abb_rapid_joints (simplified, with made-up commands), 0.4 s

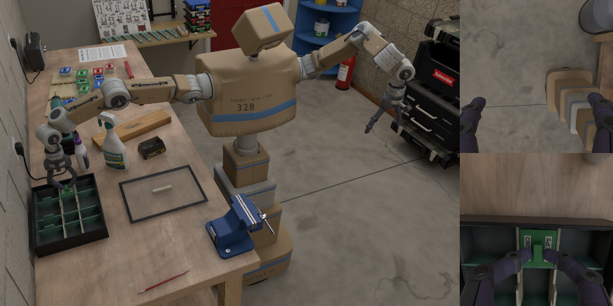R joints -24 109 -74 43 23 61 25, 99 -816 940, 1 -1 -100, 0 100 -1, 13, tips 0 -14 145, 0 16 146. L joints 142 20 -145 67 -83 55 -153, 440 355 1148, 0 0 -100, 0 -100 0, 126, tips 0 75 146, 0 -74 147. Torso joints 501. Base. Camera 1298 -661 1965, -71 31 -63, 39 92 2
T_ROB_R: MoveAbsJ [-24.0,108.7,-74.1,43.5,22.8,61.0,25.2], v10, fine, tool0;
T_ROB_R: g_MoveTo 13.0;
T_ROB_R: Set_thumb [0.0,-13.9,145.0];
T_ROB_R: Set_index [0.0,15.7,145.8];
T_ROB_L: MoveAbsJ [141.7,19.8,-145.4,67.4,-83.4,54.6,-153.3], v10, fine, tool0;
T_ROB_L: g_MoveTo 126.1;
T_ROB_L: Set_thumb [0.0,74.5,146.0];
T_ROB_L: Set_index [0.0,-74.1,146.5];
Set_torso [500.8];
Set_base [0.0,0.0,0.0];

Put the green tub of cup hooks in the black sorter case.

T_ROB_R: MoveAbsJ [-12.7,117.0,-81.2,42.9,21.9,71.5,24.7], v300, fine, tool0;
T_ROB_R: g_MoveTo 16.5;
T_ROB_R: Set_thumb [0.0,-16.9,146.1];
T_ROB_R: Set_index [0.0,16.6,147.0];
T_ROB_L: MoveAbsJ [141.7,20.0,-145.4,67.5,-83.4,54.5,-153.3], v10, fine, tool0;
Set_base [0.2,0.0,0.0];
